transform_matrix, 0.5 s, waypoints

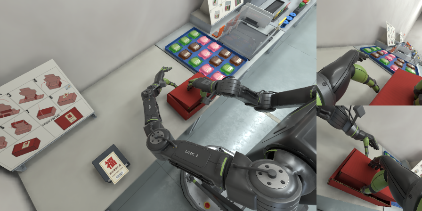R 430 1 891, 11 0 -99, 99 3 11, 74, tips 14 3 125, 21 91 126, 4 91 125, -12 91 122, -27 93 108. L 602 7 862, -17 -85 -49, -92 32 -24, 96, tips 14 11 122, 21 -104 125, 4 -106 125, -13 -107 121, -28 -104 102. Base. Camera 181 429 1597, 39 -29 -87, -60 -80 0
right matrix: -0.033 0.994 0.107 0.430 0.999 0.032 0.005 0.001 0.001 0.107 -0.994 0.891; gripper: 0.074; thumb: 0.014 0.003 0.125; index: 0.021 0.091 0.126; middle: 0.004 0.091 0.125; ring: -0.012 0.091 0.122; little: -0.027 0.093 0.108
left matrix: -0.365 -0.916 -0.169 0.602 -0.408 0.320 -0.855 0.007 0.837 -0.243 -0.491 0.862; gripper: 0.096; thumb: 0.014 0.011 0.122; index: 0.021 -0.104 0.125; middle: 0.004 -0.106 0.125; ring: -0.013 -0.107 0.121; little: -0.028 -0.104 0.102
base: 0.000 0.000 0.000

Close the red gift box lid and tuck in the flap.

right matrix: -0.048 0.999 0.007 0.412 0.999 0.048 0.001 0.009 0.001 0.007 -1.000 0.886; gripper: 0.056; thumb: 0.017 0.030 0.123; index: 0.021 0.077 0.125; middle: 0.004 0.084 0.124; ring: -0.012 0.086 0.122; little: -0.027 0.089 0.109
left matrix: -0.363 -0.916 -0.169 0.601 -0.407 0.319 -0.856 0.006 0.838 -0.241 -0.489 0.861; thumb: 0.018 0.016 0.120; index: 0.021 -0.106 0.125; ring: -0.013 -0.106 0.121; little: -0.028 -0.104 0.103
